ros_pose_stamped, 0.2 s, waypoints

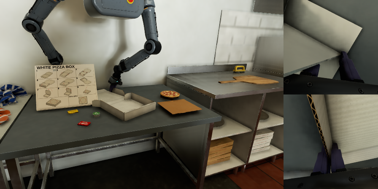R 308 -120 20, 38 15 -91, -18 98 8, 10. L 321 334 34, -23 26 -94, 97 3 -23, 41. Base. Camera -1005 526 461, 76 -57 -31, -59 -81 2
right_pose: {position: {x: 0.3075, y: -0.1201, z: 0.0204}, orientation: {x: -0.079, y: 0.975, z: 0.059, w: 0.201}}
right_gripper: {position: 0.0097}
left_pose: {position: {x: 0.3213, y: 0.3339, z: 0.0335}, orientation: {x: -0.695, y: -0.696, z: -0.009, w: 0.178}}
left_gripper: {position: 0.0414}
base: {forward: 0.0000, left: 0.0000, turn_left: 0.000}

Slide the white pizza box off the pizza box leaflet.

right_pose: {position: {x: 0.3029, y: -0.1521, z: 0.0086}, orientation: {x: -0.079, y: 0.978, z: 0.015, w: 0.192}}
right_gripper: {position: 0.0005}
left_pose: {position: {x: 0.3152, y: 0.3628, z: 0.0293}, orientation: {x: -0.702, y: -0.683, z: -0.032, w: 0.202}}
left_gripper: {position: 0.0400}
base: {forward: -0.0001, left: 0.0000, turn_left: 0.000}
